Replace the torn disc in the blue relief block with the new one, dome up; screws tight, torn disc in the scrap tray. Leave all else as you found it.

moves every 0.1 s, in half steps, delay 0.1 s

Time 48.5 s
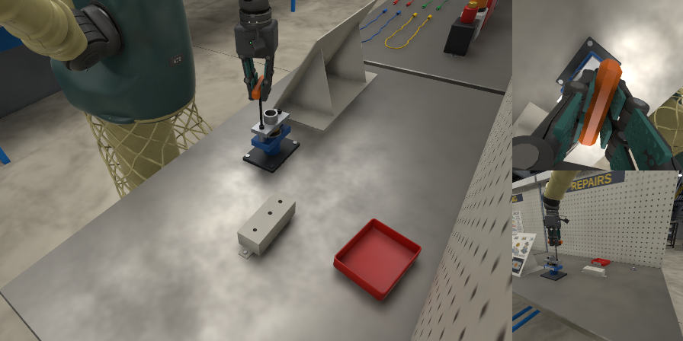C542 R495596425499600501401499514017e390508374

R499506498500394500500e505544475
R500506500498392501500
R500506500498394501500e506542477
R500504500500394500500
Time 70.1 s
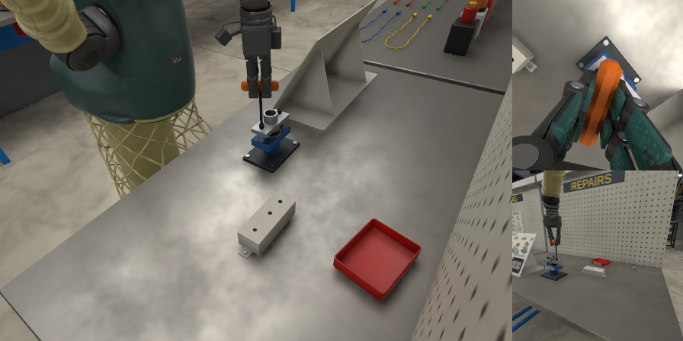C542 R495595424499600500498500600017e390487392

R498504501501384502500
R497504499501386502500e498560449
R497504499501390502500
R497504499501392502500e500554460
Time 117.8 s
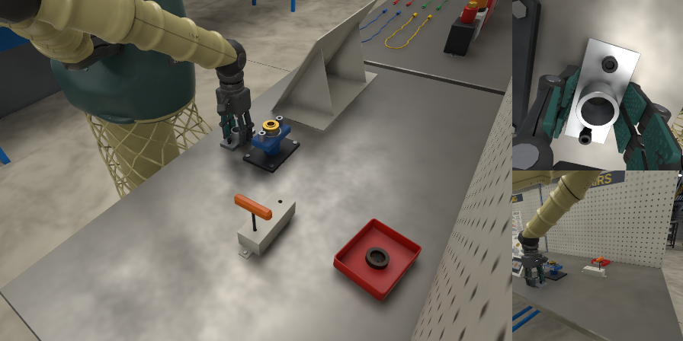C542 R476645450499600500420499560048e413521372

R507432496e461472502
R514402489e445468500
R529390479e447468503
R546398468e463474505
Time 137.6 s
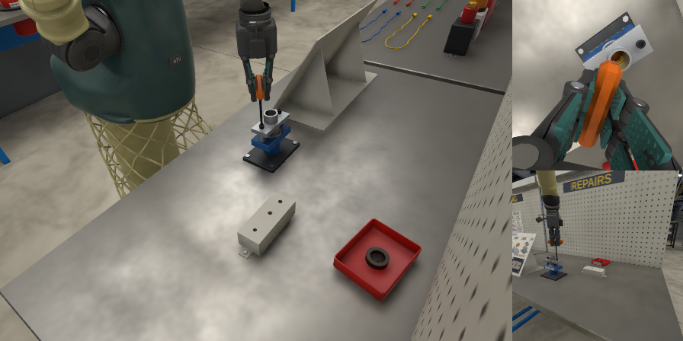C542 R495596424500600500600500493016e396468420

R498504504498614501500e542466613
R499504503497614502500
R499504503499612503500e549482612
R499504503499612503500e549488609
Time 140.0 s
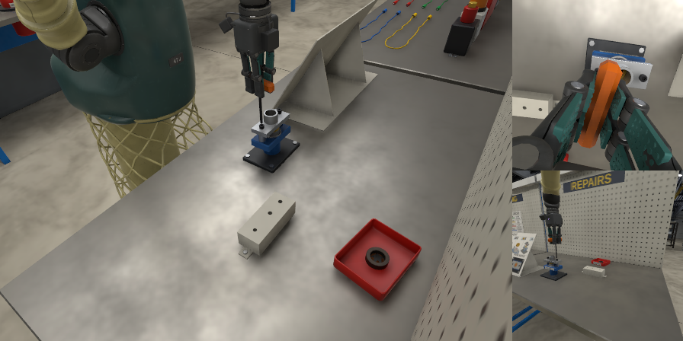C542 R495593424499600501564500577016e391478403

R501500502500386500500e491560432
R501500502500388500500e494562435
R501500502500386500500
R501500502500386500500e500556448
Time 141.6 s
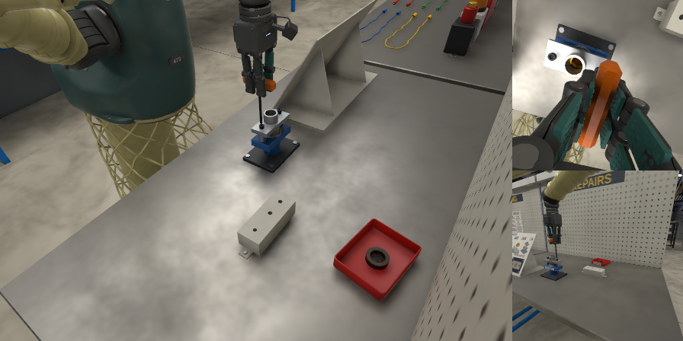C542 R495593425499600501450500414016e391521366

R500502500500448500500
R498504501500466500500
R501506502500482500500e503512493
R501508502
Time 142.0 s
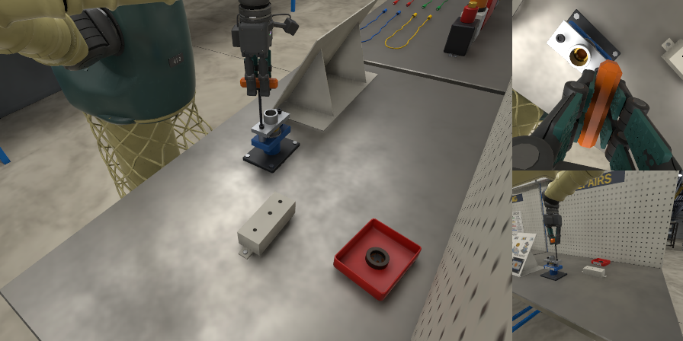C542 R494594425499600501483501401016e391524364

R501510502
R499512503
R498510501
R500504500
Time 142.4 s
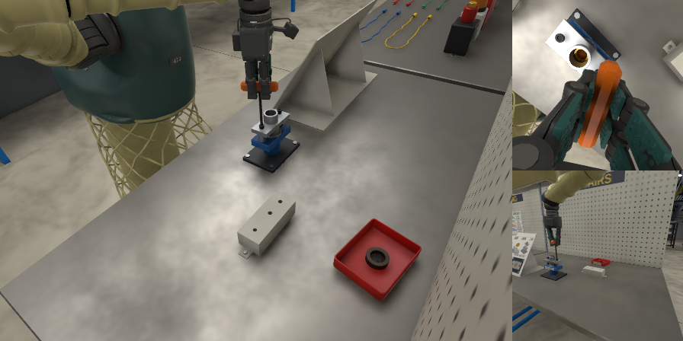C542 R495596425499600501484500401016e392526364

hold
hold
R499504503500530500500
R499506503500564500500e498482508
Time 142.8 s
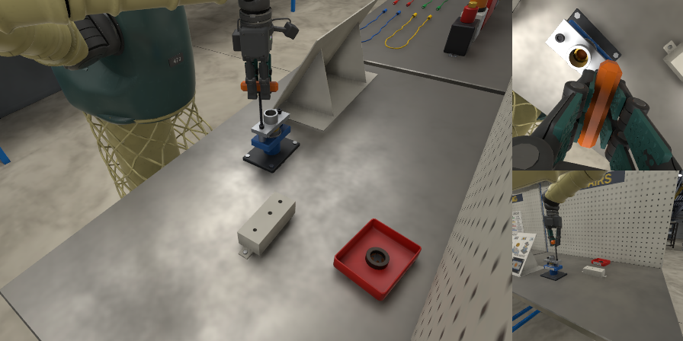C542 R495596425499600501481501402016e392526363

R501506502498586501500
R501506502501600502500e500472514
R501506502501606502500
R500506500501610502500e495468518
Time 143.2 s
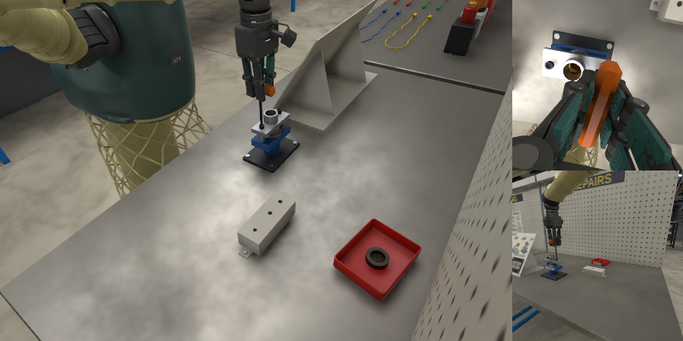C542 R495596425499600501424500434016e391520366

R499506503501610502500
R499506503501612502500e497464521
R501506502501612502500
R501506502503610501500e497460525
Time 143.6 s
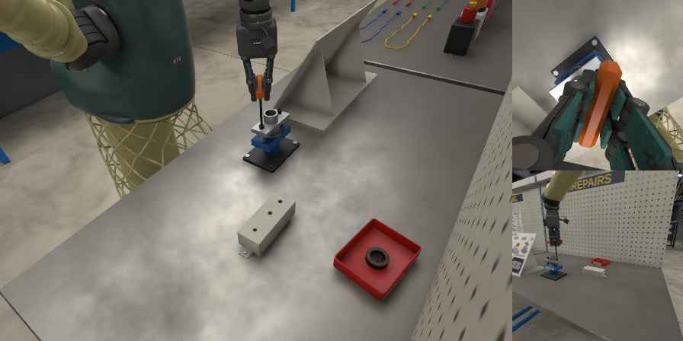C542 R495596425499600501401499511016e390512371

R501506502502610499500
R501506502500612500500e497456533
R501506502500612500500
R500506500500610500500e500450540
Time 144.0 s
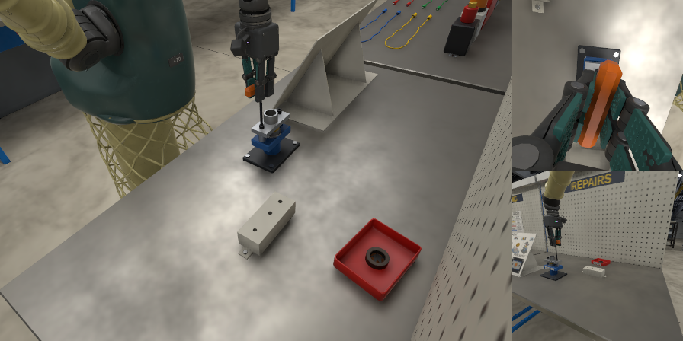C542 R495596424500600501440499580016e390503378

R500506500500612500500
R499506498500612500500e505446549
R500504500500610500500
R499504498498610501500e511442564
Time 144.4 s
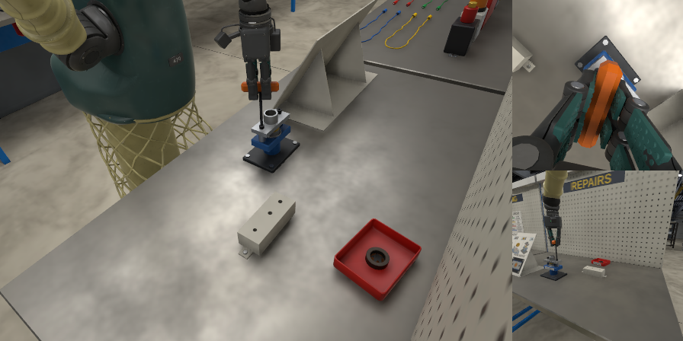C542 R495596424500600501518499598016e390491387

R500504500498612501500
R498504501498612501500e517442577
R497504499498612501500
R497504499501610502500
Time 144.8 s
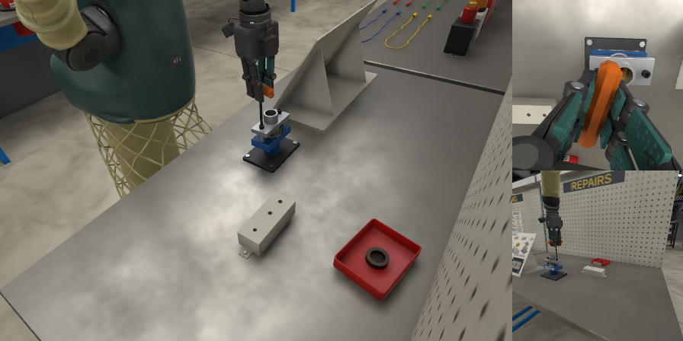C542 R495596424500600500585500553016e392479402

R498504501499610503500e528448591
R498504501499612503500
R497504502498610501500e536456603
R498504504498610501500
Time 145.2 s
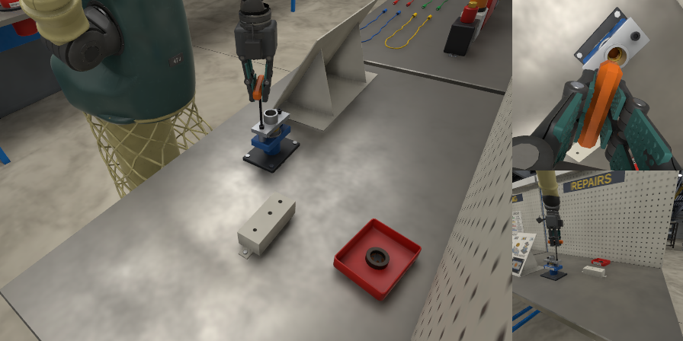C542 R495596424500600501597500474016e396468421

R499504503499610503500e544468608
R499504503498610504500e545476607
R499504503498610504500
R498504501499608503500e548488607
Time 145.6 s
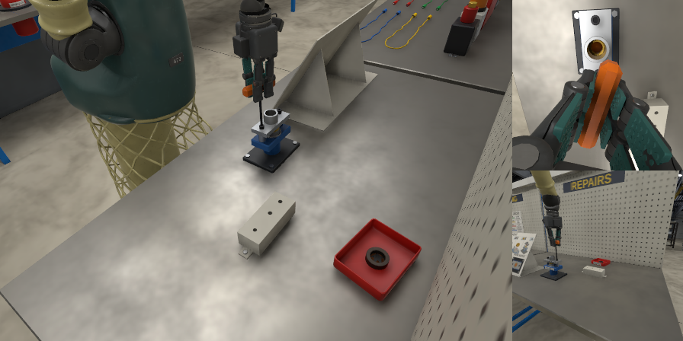C542 R495596424500600501547501412016e404461442

R498504501499588503500
R499504503498558504500e544498590
R498500501498518501500
R499494503498482501500
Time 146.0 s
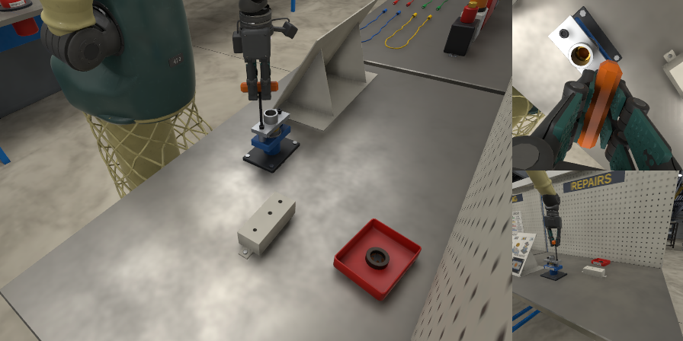C542 R495596424500600501493501400016e412459462

R500488500500460500500
R499486498503446501500e466498441
R498490501503422501500e457504411
R500494500500400500500e453512395
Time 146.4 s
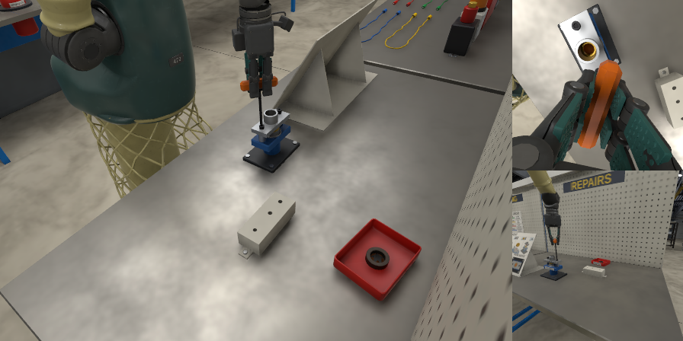C542 R495594424499600500527501404016e408459457

R501498497500388500500
R499498498502388499500e459528389
R500500500502388499500e462536386
R500500500500386500500e467542390
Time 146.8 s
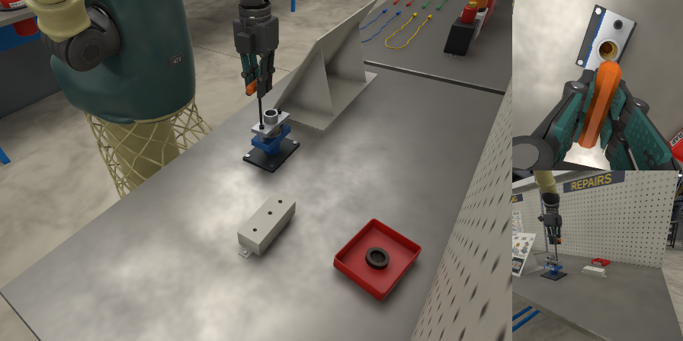C542 R494593424499600501590501456016e399463434

R500500500500386500500
R501500502500384500500e475552399
R501500502500386500500
R502500499501388502500e484560410
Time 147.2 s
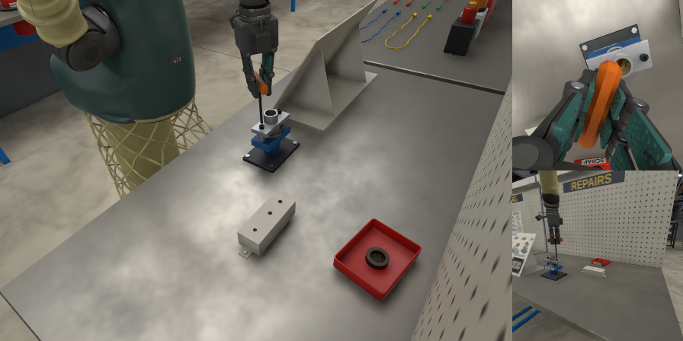C542 R494594424499600500591500540016e392472411

R502500499501386502500
R500502500500386500500e489562424
R501500502502386499500
R501500502500388500500
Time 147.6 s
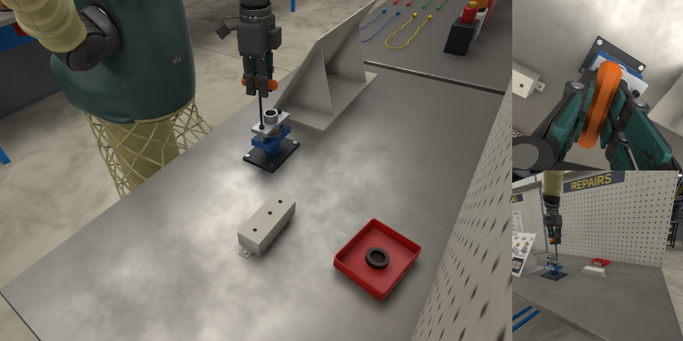C542 R495594424499600501529500596016e390485393

R501500502500394500500
R502500503500406500500
R501500502500408500500
R501500502500400500500e502546463
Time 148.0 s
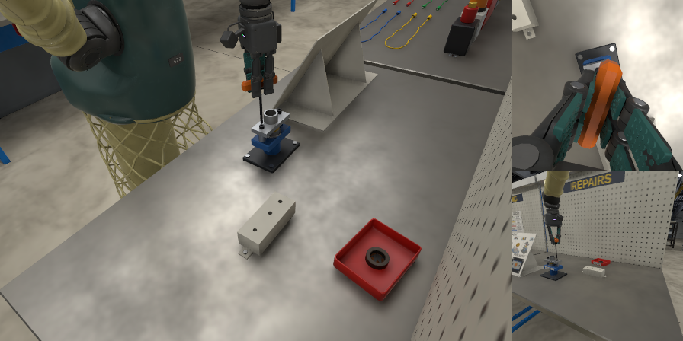C542 R495594424499600501454499589016e389495383

R499500503500394500500
R501500502500392500500e502550463
R501500502500392500500
R499500503501390502500e504546469
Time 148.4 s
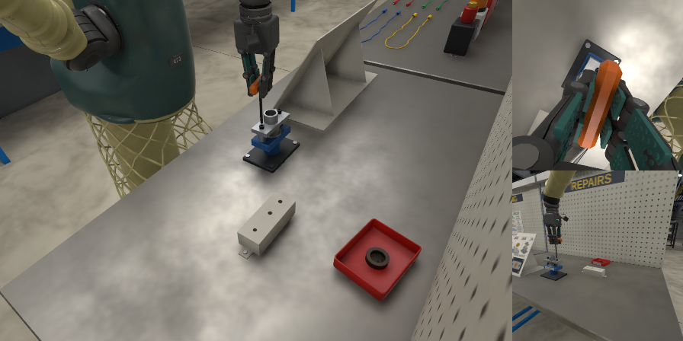C542 R495594425499600500404499529016e389505375

R498500501500392500500
R500500500502392499500e504544473
R501500502500390500500
R501500502500392500500e507540478
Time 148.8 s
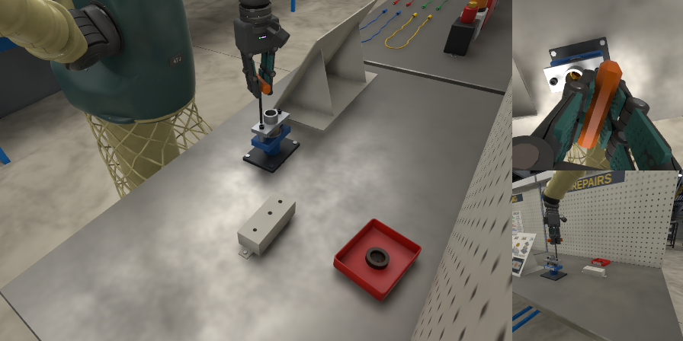C542 R495594425499600501413500450016e390515369

R499500503500396500500
R498500501500406500500e504534483
R498500501500420500500
R500502500500440500500
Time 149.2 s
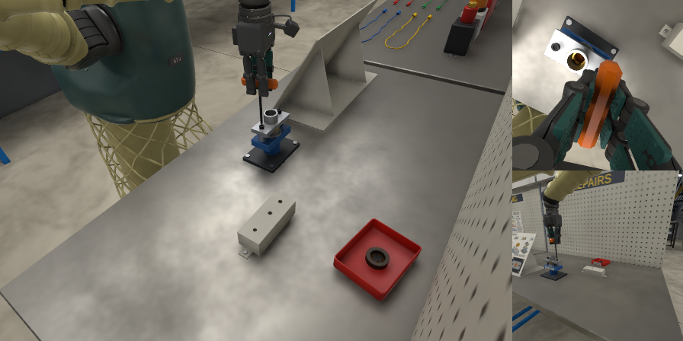C542 R495594425499600501470500405016e391523365

R501502502500460500500
R499506503500478500500e504514495
R499506503
R500510500
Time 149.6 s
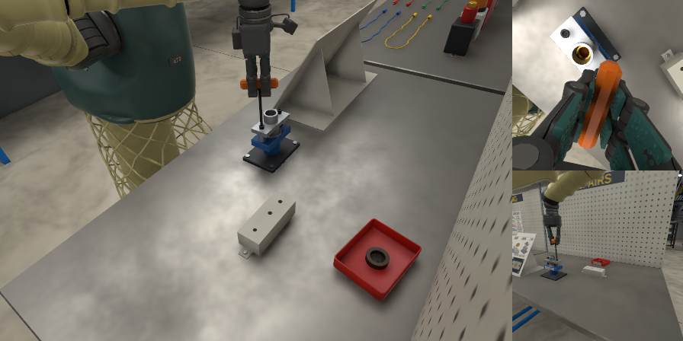C542 R495595425499600501496501400016e391526364

R501512502
R501510502
hold
hold
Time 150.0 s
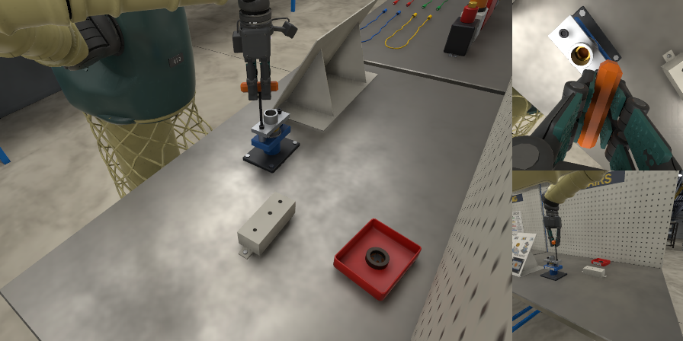C542 R495597425499600500496500400016e392527363

R500504500500530500500
R501506502500564500500e500484507
R499506503500588500500
R499506503501600502500e497470514
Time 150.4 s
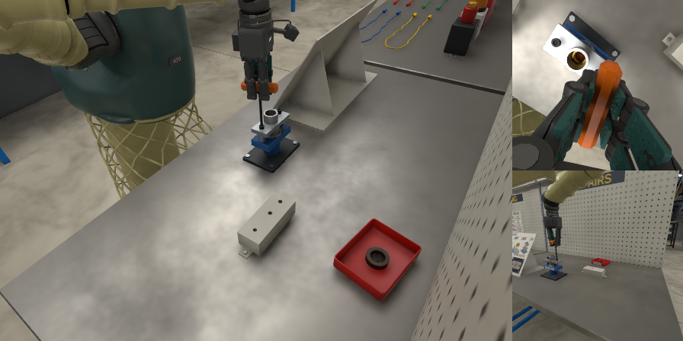C542 R495597425499600500466500406016e392525364

R500506500501606502500
R501506502501608502500e499470517
R501506502501608502500
R501506502503606501500
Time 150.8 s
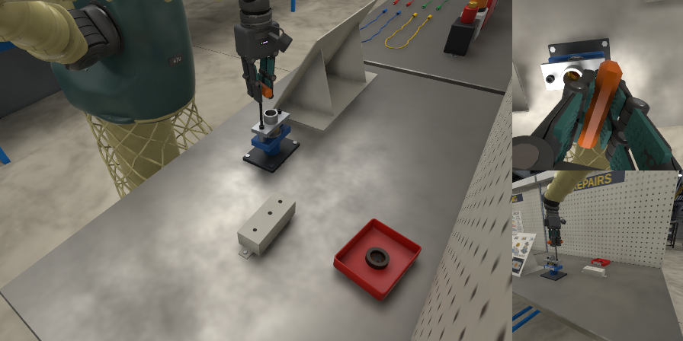C542 R495597425499600500409499458016e391518368

R501506502503606501500e497464521
R499506503500610500500
R501506502500612500500e499458527
R501506502503614501500
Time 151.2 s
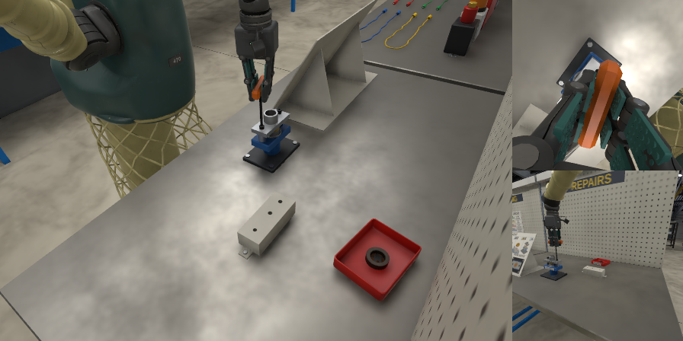C542 R495597424499600501407499536016e390508373

R501506502503612501500e498456534
R500506500502612499500
R500506500500612500500e502448544
R500506500500616500500
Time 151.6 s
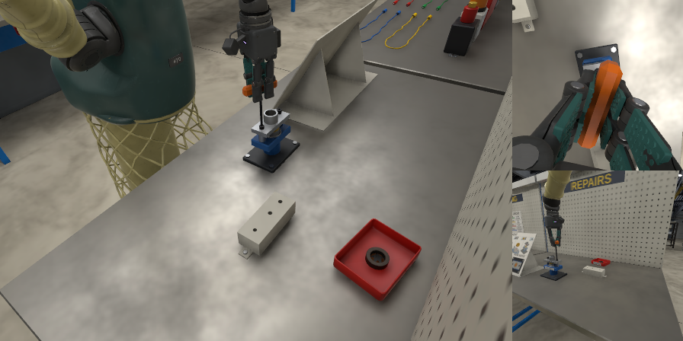C542 R495597424500600501464499593016e390498381

R502504499500618500500e509442558
R500504500498616501500
R499504498498616501500e516438573
R497504499498618501500
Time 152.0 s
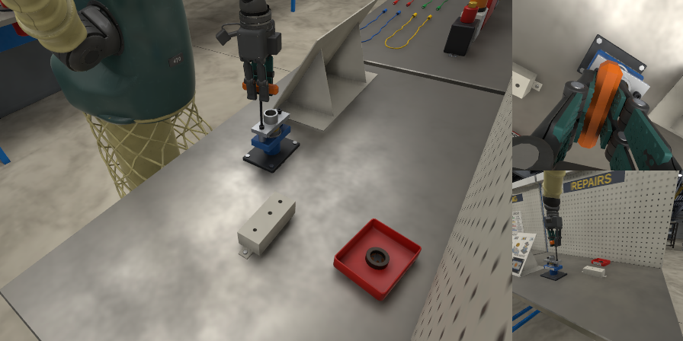C542 R495597424500600501548499588016e391486393

R497504499498618501500e521440587
R498504501499618503500
R498504501499618503500e531446599
R498504501498618501500
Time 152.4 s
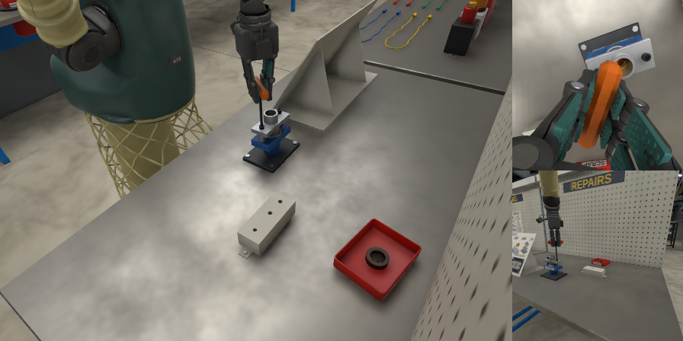C542 R495597424500600501598500519016e394473411

R497504502498618501500e536454610
R497504502498618501500
R498504501499618503500e545468614
R499504503498616504500
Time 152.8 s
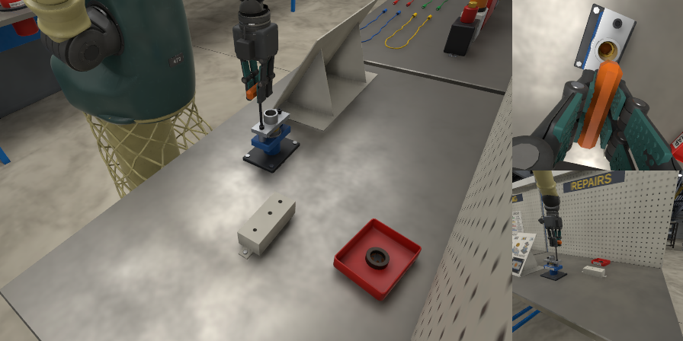C542 R494597424500600501577500436016e400463433

R499504503498616504500e553482616
R499504503498616504500
R499504503499606503500e550496603
R498504501499564503500
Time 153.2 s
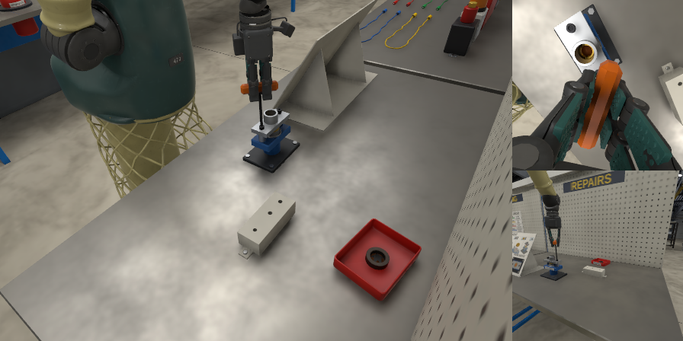C542 R495597424500600501502501400016e410459456

R498504501499522503500
R498504501499504503500
hold
hold
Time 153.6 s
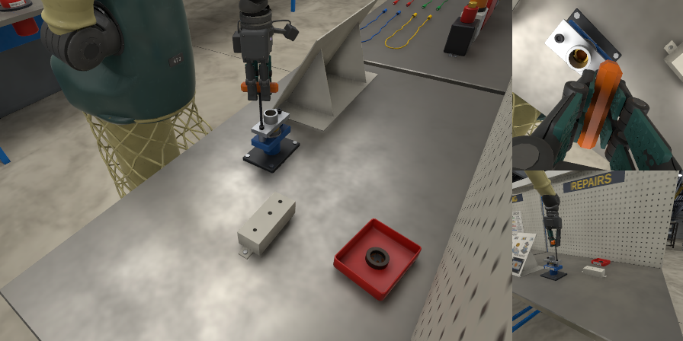C542 R495596424500600500483500401016e413459465

R498492501501496502500
R498480501501490502500e492496510
R499462503501474502500e477492501
R502454506500452500500e460490476
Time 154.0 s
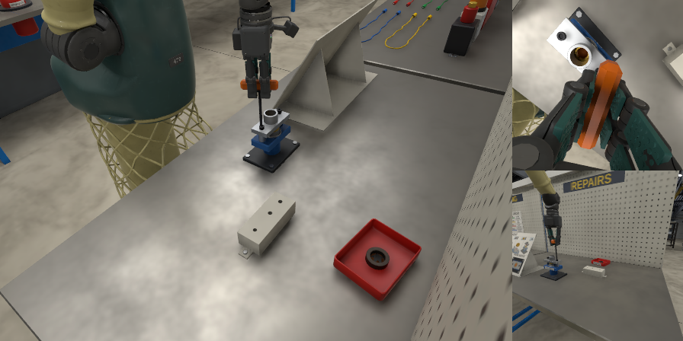C542 R495594424499600501489500401016e412459466

R504470507500422500500e454496437
R507492507501398502500e460506405
R510502508503388501500e463514391
R509500511502388499500e465520391
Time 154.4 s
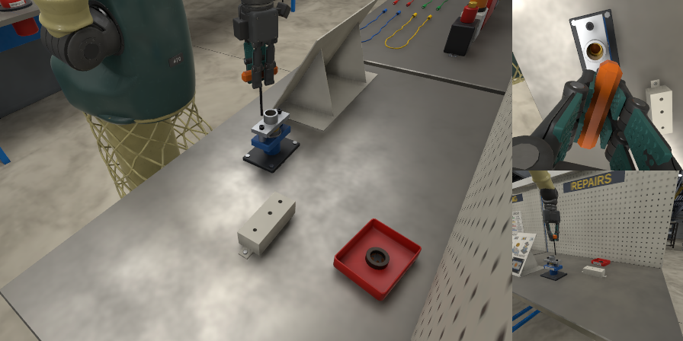C542 R496589426498600500550501413016e404458454

R508498512502386499500e468526392
R508498512502388499500e475534395
R507502510503386501500e479540394
R508502509503386501500e484546398
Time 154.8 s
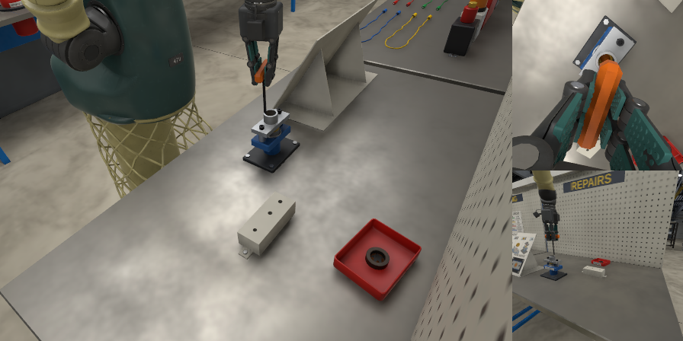C542 R498589428499600500598501481016e397464431

R509500511502386499500e489550402
R508500512502388499500e493554409
R508500512500386500500e497556414
R509500511500388500500e501558421
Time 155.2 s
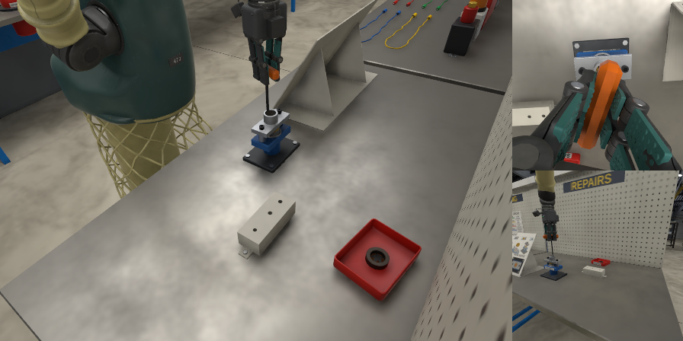C542 R499589431498600501578501563016e395474409

R509500511502388499500e504558428
R507500510502388499500e506556436
R505500508500398500500e508542454
R507500510500406500500e510534467
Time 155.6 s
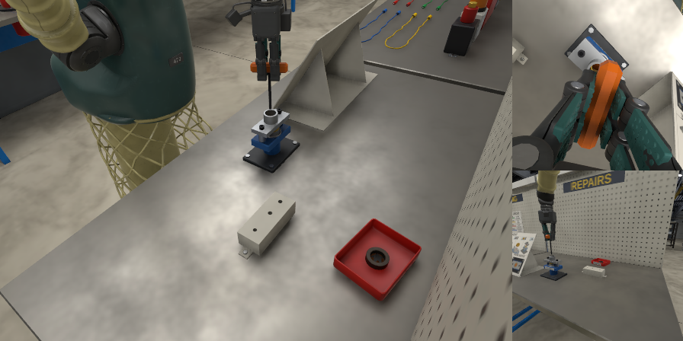C542 R501589433499600501505499600016e396486394

R508500512500406500500e512538466
R507500510500398500500e513546461
R507500510503390501500e515552457
R508500512503388501500e517554460
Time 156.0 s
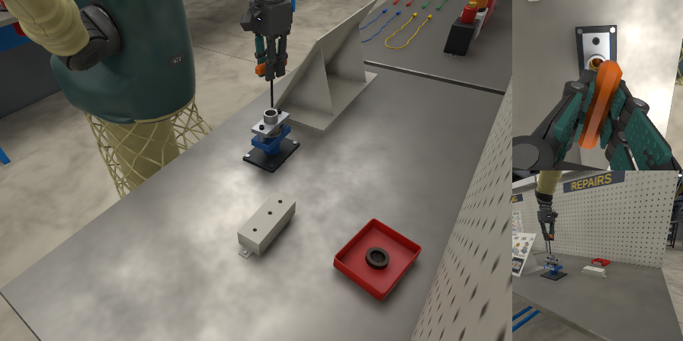C542 R502589435499600500436499577016e398495386

R509500511500386500500e517552463
R508500512499390498500e518548469
R507500510500390500500e518546472
R507500510500390500500e519544474
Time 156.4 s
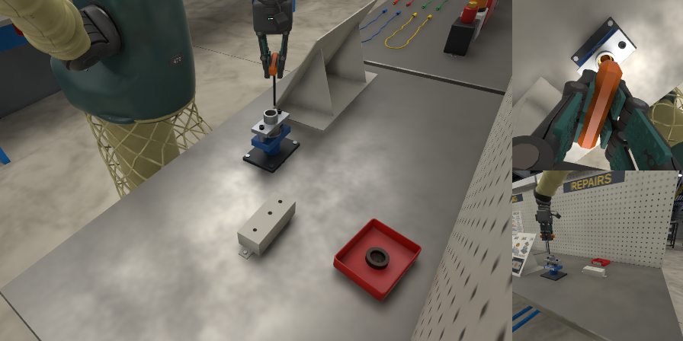C542 R504589437499600500400499503016e402506378

R508502512502392499500e518544476
R508502512500392500500e520542480
R507500510500390500500e521542481
R507498510500392500500e520540482
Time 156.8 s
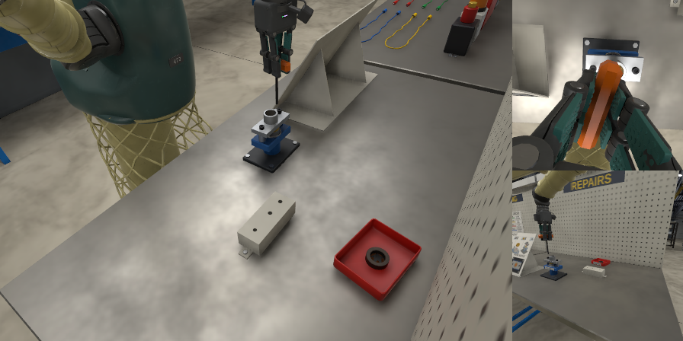C542 R505589439499600500430499429016e406516373

R507502510500398500500e519538485
R506512506500428500500
R504520502500460500500
R502520503500484500500
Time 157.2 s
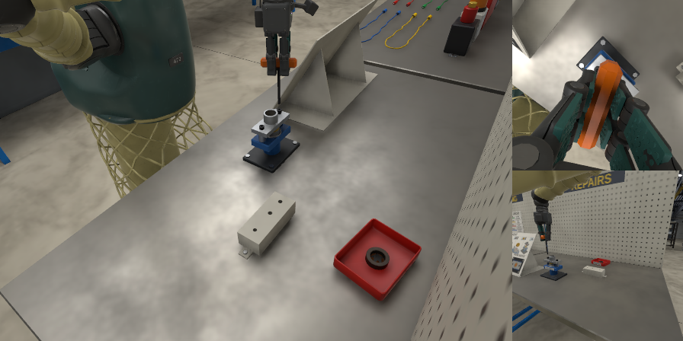C542 R507591441499600500486500401016e410523370

R499516503
R498508501
hold
R500500500
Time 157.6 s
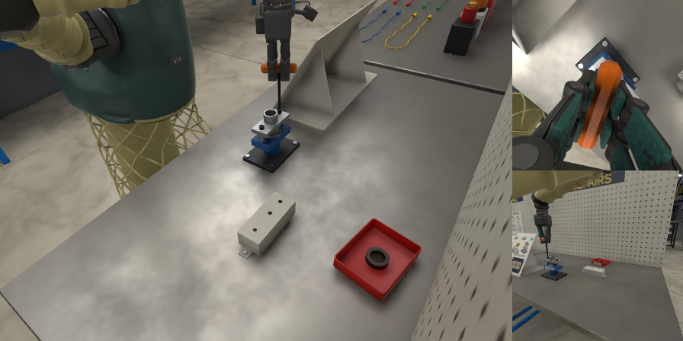C542 R507594441499600500490500400016e411525369

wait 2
R499502503
R499506503
R501512502
R500514500
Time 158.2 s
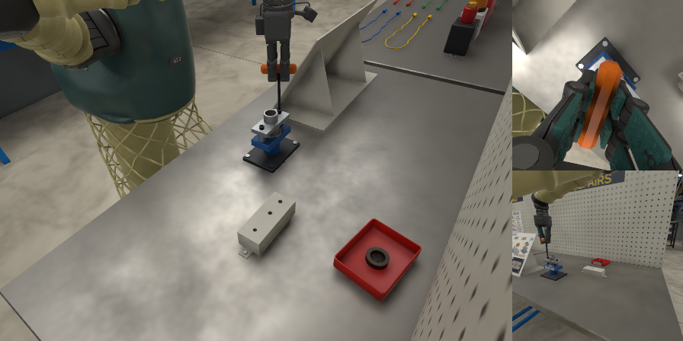C542 R507594441499600500490500401016e411525369

R501512502
hold
hold
R500506500503530501500e497500499
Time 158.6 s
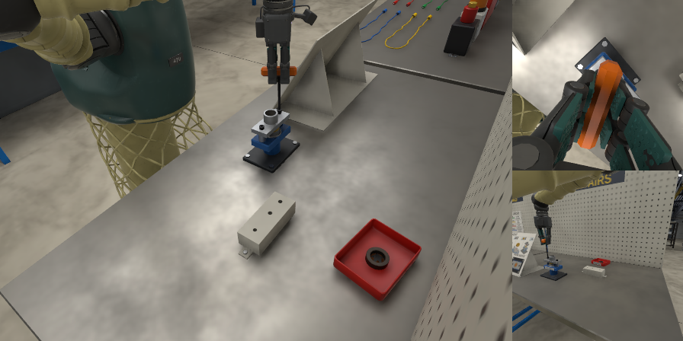C542 R507596441499600500490500401016e411525369

R500506500502564499500
R498506501500586500500e496474512
R499506503500600500500
R501506502501606502500e497464521
